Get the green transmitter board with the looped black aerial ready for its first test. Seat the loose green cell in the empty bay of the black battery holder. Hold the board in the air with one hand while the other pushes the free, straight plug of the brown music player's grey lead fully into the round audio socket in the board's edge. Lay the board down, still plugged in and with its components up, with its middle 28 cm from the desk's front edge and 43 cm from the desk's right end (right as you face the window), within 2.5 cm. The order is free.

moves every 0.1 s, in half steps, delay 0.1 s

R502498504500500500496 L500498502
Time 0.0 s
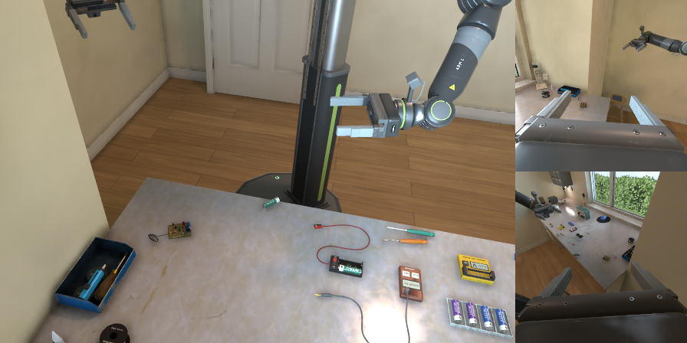C539 R413592499552550430421498439110e441578584 L546616446400507503503497600110e628559488

R508500496496498498500 L492498498506496498500
R519504483490496493486 L481498487514490499495
R538508464485496487500 L463498472526480497500
R559512445477494481479 L444498457540468494492
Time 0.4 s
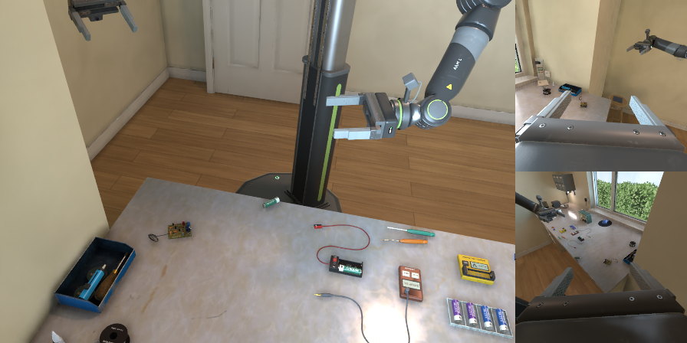C539 R416593496555544429422497438099e441578582 L543616444400508498497489599110e628560488

R571514436471494479500 L434498451550464497500
R573512434471496477489 L434498453552462501497
R575512438473500477500 L438498457554460503500
R575512442475504477496 L442498461556462503496
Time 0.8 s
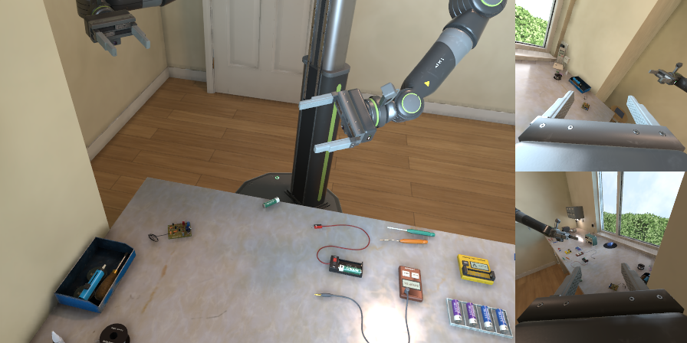C539 R432596481563519425424498435074e449579575 L528616432404515475471453584099e625564487

R562510455481504481500 L444496465556464507500
R544506470487502487500 L446498467556464509497
R525502485492502492500 L445500471556464509500
L447498475556464509497
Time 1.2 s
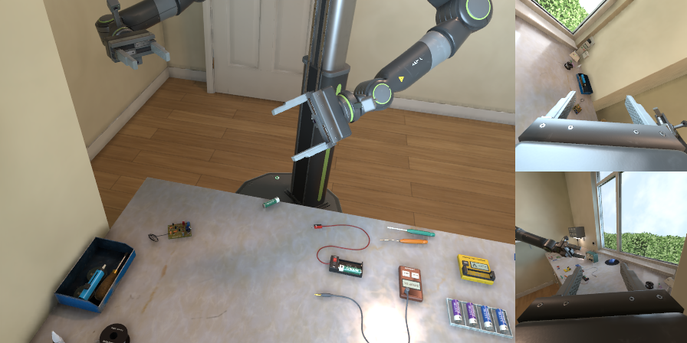C539 R444598471563500422422500437070e456580568 L516616424413524457456422545092e619570486

L449498481556466511500
L449498487556468511497
L448500491556468511500
L448500493558466511497
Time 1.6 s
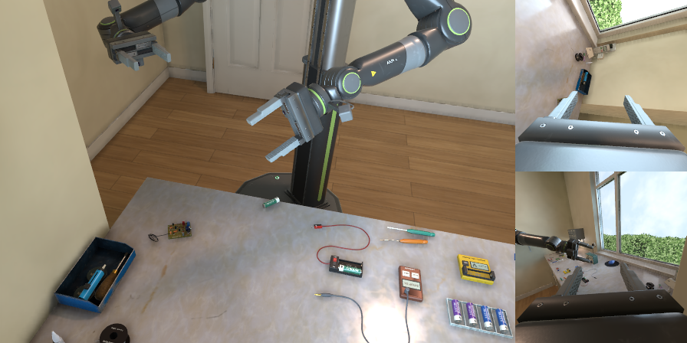C539 R444598471562500422422500438070e457580568 L503616419423538449458409496086e609578484

L446500497558466509500
L444502501558468509497
L444502505558468507500
R502498504 L445502509558468505497
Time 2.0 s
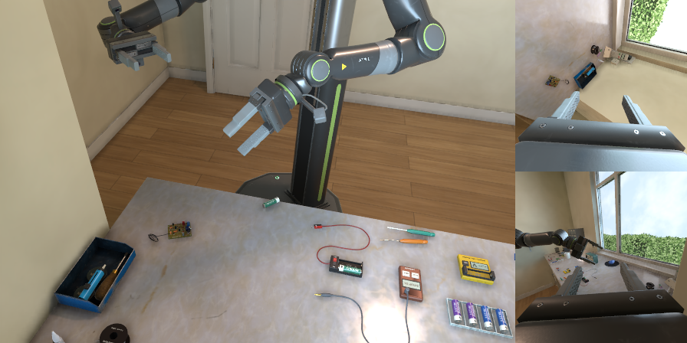C539 R444598471562500422422500438070e457580568 L491617418432555451473420447080e596585479

L447502515556466501500
L447502517558466497497
L449502521558466495500
L451502522557466491497
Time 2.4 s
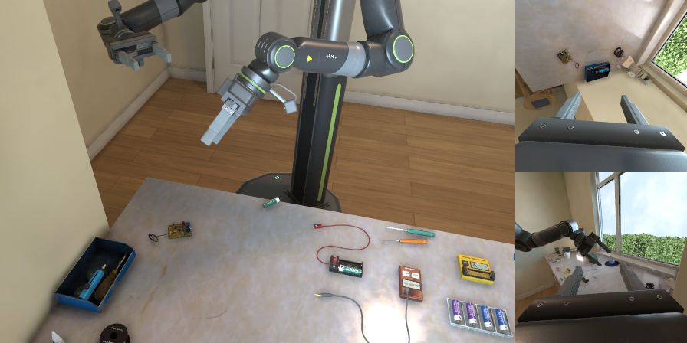C539 R444599471562500422422500438070e457580568 L478618421443574464493452413074e577589473

L455500524555468487500
L459500526553468483500
L469500524543474482500
L479498519529482487500
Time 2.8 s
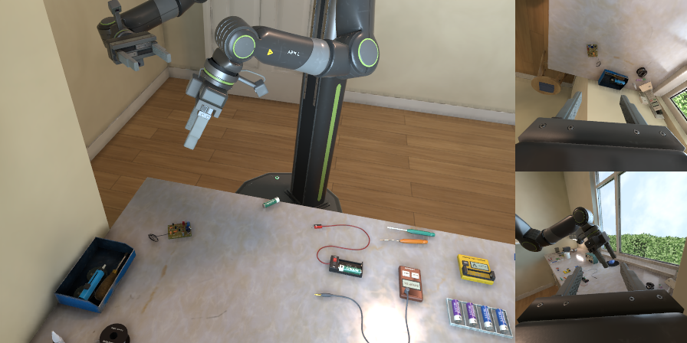C539 R444599471562500422422500438070e458580568 L468618426458590485514490401071e557589467

L489498511516490493500
hold
hold
hold
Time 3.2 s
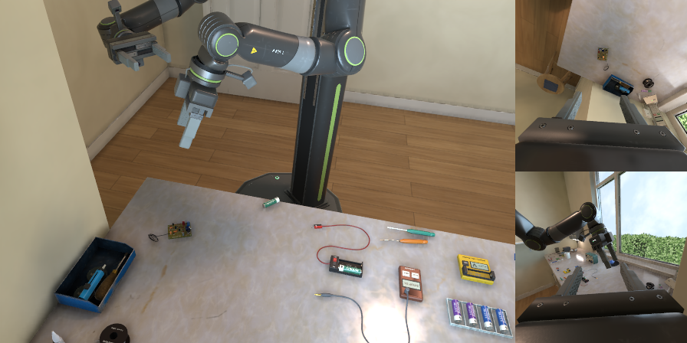C539 R444599471562500422422500438070e458580568 L466618427463593493520500402071e549587465

hold
hold
L500498504
R502494508 L502496506
hold
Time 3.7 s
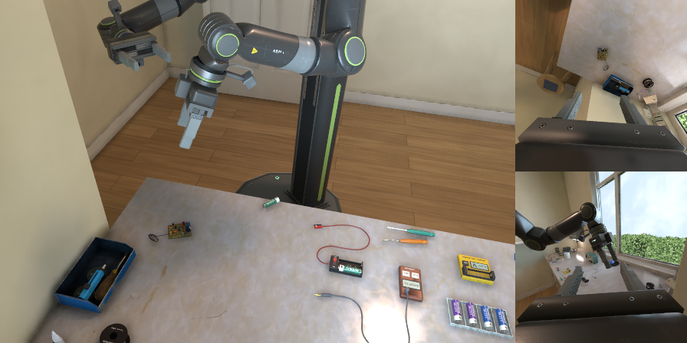C539 R444599471562500422422500438070e458580568 L466618427463593493520500402071e549587465

hold
hold
R502498504
R502502504 L500502502
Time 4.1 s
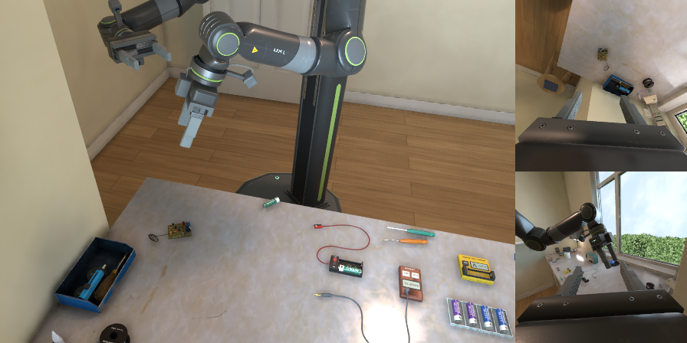C539 R444598472562500422422500438070e458581568 L466618427463593493520500402071e549587465

R502510504e494506496 L500510504e494510500
R502518504e494520498 L502520504e494522498
R502528504e494528498 L502528504e494532498
R502536504e492532496 L500536502e494536498
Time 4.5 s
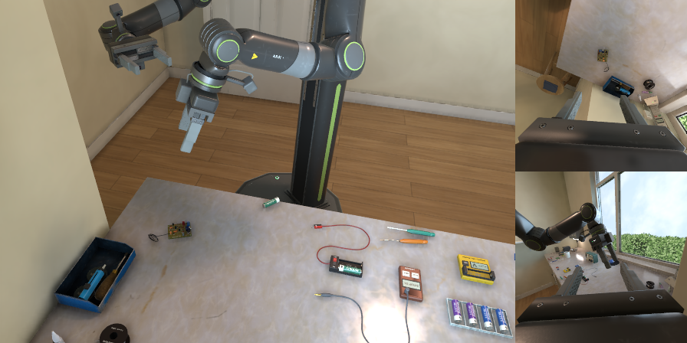C539 R444602472562500422422500438070e458584568 L466622428463593493520500402071e549590465

R502544504e492534496 L500544502e494542502
R502550504e488532493 L502550502e496544504
R502544504e490532495 L502546504e496542502
R502538504e492534496 L502538504e494540500
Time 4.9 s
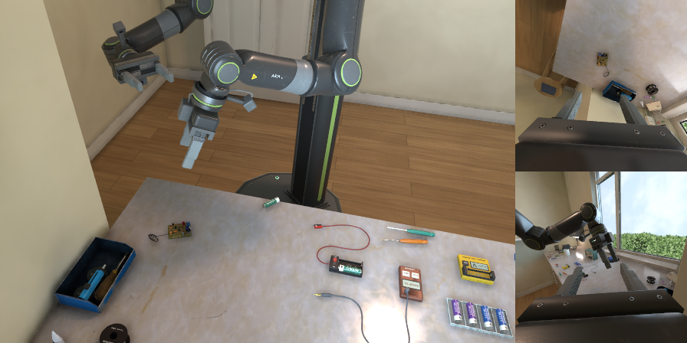C539 R445613472562500422422500438070e457592568 L466633427463593493519500402071e549599466

R502536504e494534496 L500536504e494538498
R502538504e494534496 L500538502e494538500
R502536504e494534498 L500536502e494538498
R502536504e494534496 L502536502e494538498
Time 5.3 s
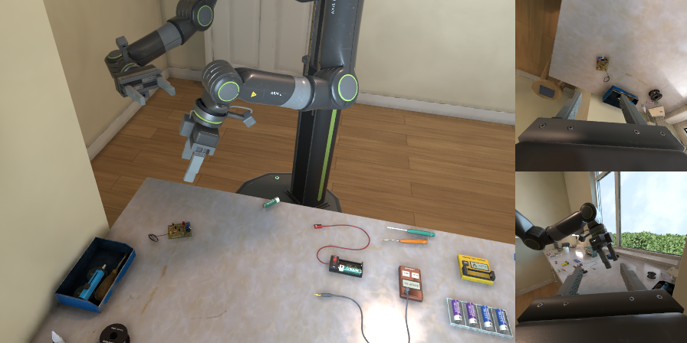C539 R445622472562500422422500438070e457601568 L466642428463593493519500402071e549608466

R502540504e492534496 L502540502e496540500
R502538504e494536496 L502538504e494540500
R502536504e494536498 L500538504e494540500
R502538504e494534496 L500538502e494538500
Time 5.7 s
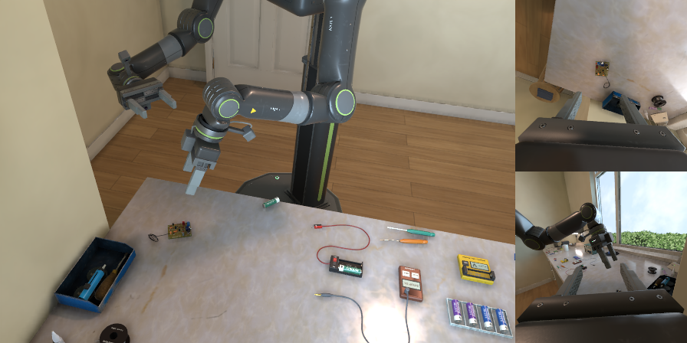C539 R444631472562500422422500438070e457610568 L466651428463593493520500402071e549618466

R502540504e492534496 L502540502e496540500
R502538504e494534496 L502538502e496540500
R502536504e494534498 L502538502e494538500
R502534504e494534498 L500536504e494538498
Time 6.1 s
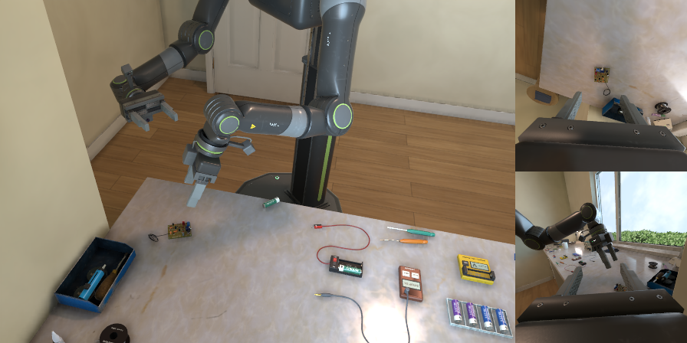C539 R444640472562500422422500438070e457619568 L466660427463593493520500402071e549627466

R502536504e494534496 L500536504e494538500
R502536504e494534496 L500534502e494538498
R502536504e494534496 L502536502e496538498
R502536504e494534496 L502538502e496538500
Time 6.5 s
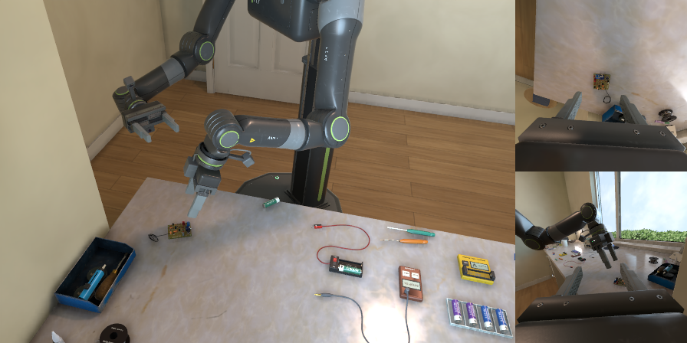C539 R444649472562500422422500438070e457628568 L466669427463593493520500402071e549636466

R502534502e494534498 L502534502e494538498
R502526502e498538498 L500526502e494536494
R502516504e498528498 L500516502e494526496
R502506504e496510498 L502506504e494510498
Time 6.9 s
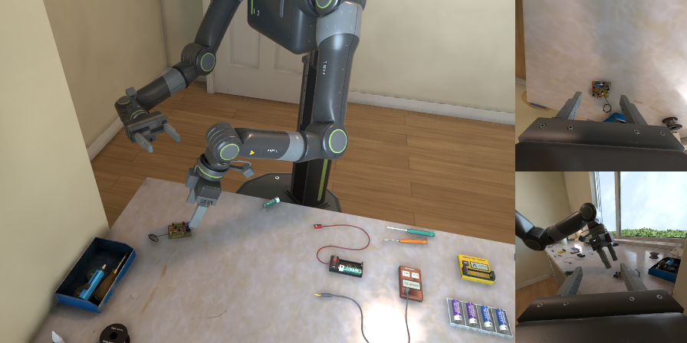C539 R445656472562500422422500438070e458637568 L466676427463593493520500402071e549644465

hold
hold
L500500502
hold
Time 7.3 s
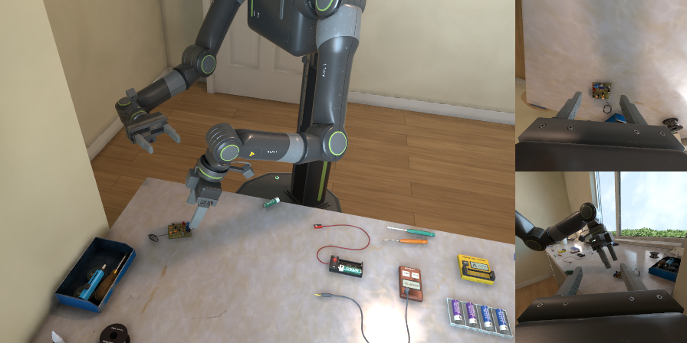C539 R445657472562500422422500438070e458639568 L466677428463593493520500402071e549646465

hold
L496508502
L490524499
L484540497500498500500
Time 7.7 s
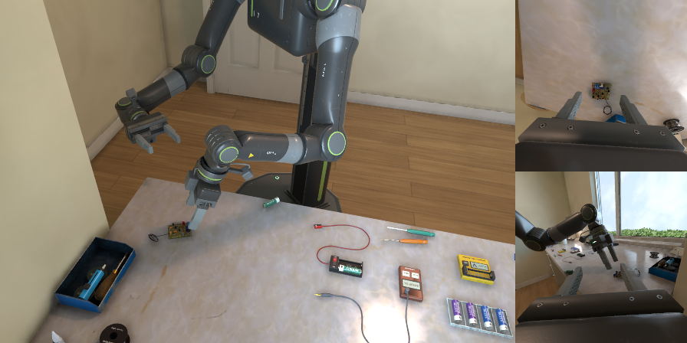C539 R445657472562500422422500438070e458639568 L465678427463593493519500402071e548646465

L480548497
L484540499
L490524501
L496510502
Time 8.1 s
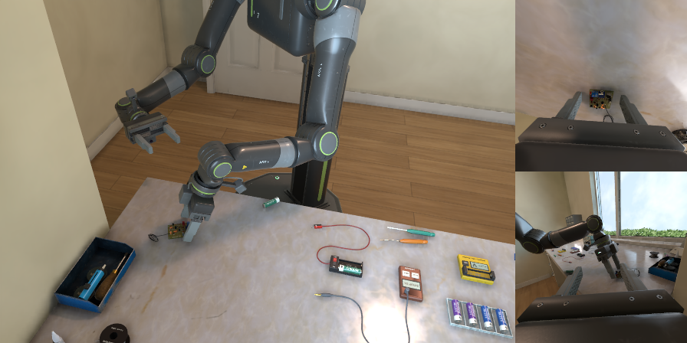C539 R444657472562500422422500438070e458639568 L461688426463593493520500402071e544647468

hold
hold
L502498502500500500460
L502498502500500500460
L500498502500500500460
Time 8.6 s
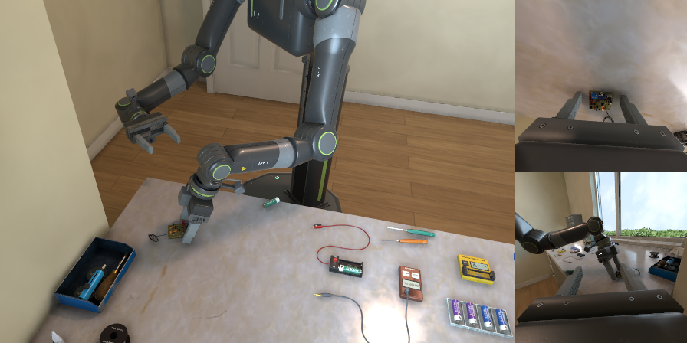C539 R445657472562500422422500438070e458639568 L461689426463593492520500402071e543648469

L500498502500500500460
L500498504500500500460
L502498504500500500490
L502498502500500500490
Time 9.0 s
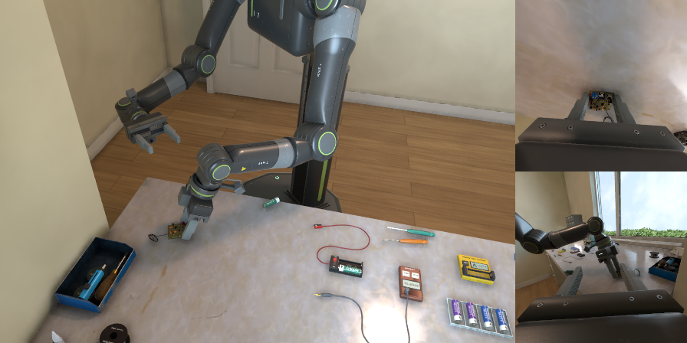C539 R445657472562500422422500438070e458639568 L461689426463593493520500402045e543648469

L502498502500500500490
hold
L500498502
hold
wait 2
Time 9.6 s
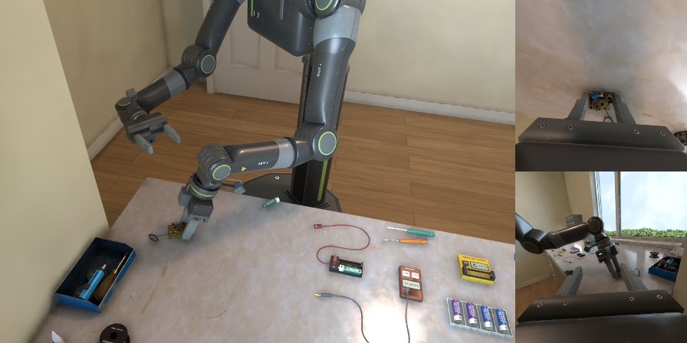C539 R445657472562500422422500438070e458639568 L461689426463593493520500402045e543648469

L500486502
L500470502
L502448504498502500500
L502434508500508500500
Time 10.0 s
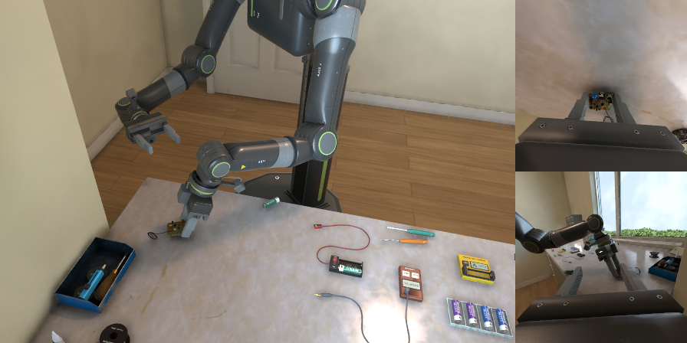C539 R444657472562500422422500438070e458639568 L461686426463593493520500402045e543647468

L499434522500526500500
L498440538500546500500
L499444550500560500500
L499446554502566502500
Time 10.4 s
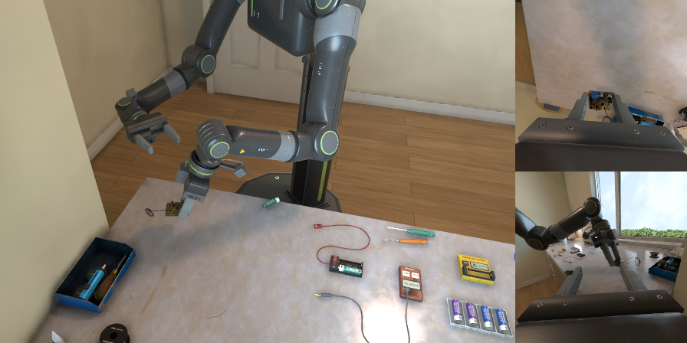C539 R445657472562500422422500438070e458639568 L461672431462593500501500400045e543644464

L497446554504568506500
L497446556507568510500
L497446556511566517500
R502498502 L497452554515560519500
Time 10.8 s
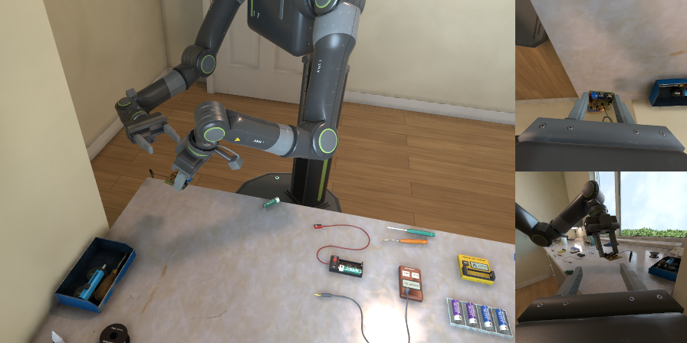C539 R444657472562500422422500438070e458639568 L460661443464591522451501413045e541640459

R508498494 L496474546513546517500
R517498485 L492496538509530510500
R527498471 L493510526506514504500
R534498460 L495516514
